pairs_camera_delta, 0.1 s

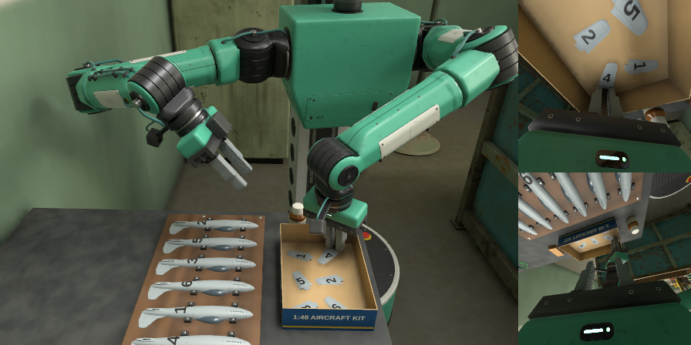R -32 4 777, 64 70 32, 17 -54 83, 40. L 152 142 880, 12 76 64, -81 -30 51, 11. Camera 589, 0 -86 -51

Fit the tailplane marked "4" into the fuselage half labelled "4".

R: position x=+0 y=+0 z=+0 | L: position x=-1 y=-20 z=-14 rotation rx=+0.1 ry=+0.9 rz=+2.9 grip=-3
